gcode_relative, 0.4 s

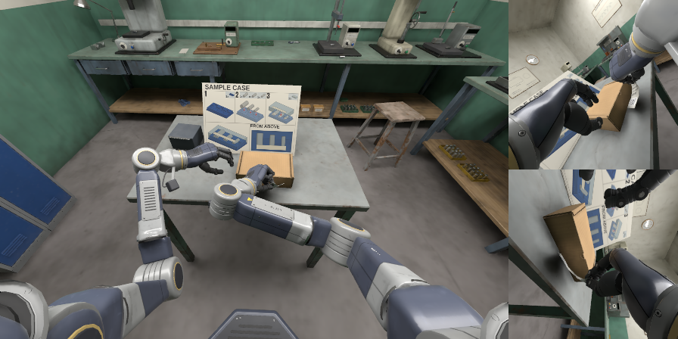R 519 -36 87, 23 -67 -71, 97 9 23, 0, tips 16 41 124, 23 49 125, 6 50 125, -10 43 56, -22 42 51. L 561 120 127, 28 -50 -82, -41 71 -57, 30, tips 15 -24 124, 24 -69 125, 7 -69 125, -10 -41 66, -21 -39 59. Base. Camera 114 4 593, 68 2 -73, 3 -100 0

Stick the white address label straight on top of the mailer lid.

T1 G91 G1 X-5.8 Y-7.4 Z26.0 A12.2 B-1.0 C0.0 S0.0
T2 G91 G1 X0.0 Y0.0 Z0.0 A0.0 B0.0 C0.0 S30.2
